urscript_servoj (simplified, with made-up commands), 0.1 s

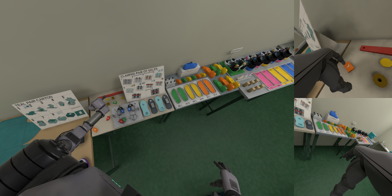R joints -51 58 134 2 -45 57, 296 -373 251, 0 0 -100, 100 0 0, 96, tips 15 -12 123, 26 105 124, 5 106 125, -16 106 122, -40 102 103. L joints -13 30 73 -5 -73 113, 248 609 55, -1 -1 -100, 30 -95 0, 38, tips 15 -10 125, 24 -83 126, 5 -43 74, -11 -40 66, -27 -37 59. Torso joints 657. Base. Head 32 64. Camera 213 33 949, 37 23 -90, 53 -85 0
right: servoj([-0.8930, 1.0188, 2.3308, 0.0386, -0.7767, 0.9911])
right: rq_move(0)
right: set_thumb([0.015, -0.012, 0.123])
right: set_index([0.026, 0.105, 0.124])
right: set_middle([0.005, 0.106, 0.125])
right: set_ring([-0.016, 0.106, 0.122])
right: set_little([-0.040, 0.102, 0.103])
left: servoj([-0.2296, 0.5233, 1.2734, -0.0848, -1.2746, 1.9686])
left: rq_move(154)
left: set_thumb([0.015, -0.010, 0.125])
left: set_index([0.024, -0.083, 0.126])
left: set_middle([0.005, -0.043, 0.074])
left: set_ring([-0.011, -0.040, 0.066])
left: set_little([-0.027, -0.037, 0.059])
set_torso([0.657])
set_base([0.000, 0.000, 0.0000])
set_head([0.5571, 1.1156])

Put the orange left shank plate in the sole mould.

right: servoj([-0.8953, 1.0233, 2.3302, 0.0362, -0.7754, 0.9970])
left: servoj([-0.1438, 0.5303, 1.0673, -0.0746, -1.1630, 1.9785])
left: set_middle([0.005, -0.043, 0.075])
set_base([0.000, 0.000, -0.0001])
